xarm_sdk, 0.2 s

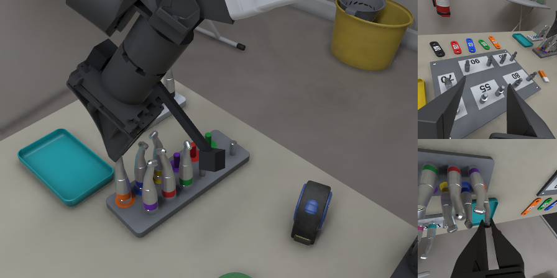R 431 -104 104, 47 28 -84, -28 95 16, 12. L 300 376 134, 73 -53 -43, -58 -82 4, 75. Camera 79 142 528, 46 -56 -69, -75 -66 2
right.set_servo_cartesian([430.7, -104.0, 103.7, 169.4, 31.4, -169.1])
right.set_gripper_position(141)
left.set_servo_cartesian([299.7, 376.1, 133.5, 174.7, -64.5, -30.4])
left.set_gripper_position(850)

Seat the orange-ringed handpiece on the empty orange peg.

right.set_servo_cartesian([430.8, -103.5, 103.3, 169.2, 31.5, -169.1])
right.set_gripper_position(254)
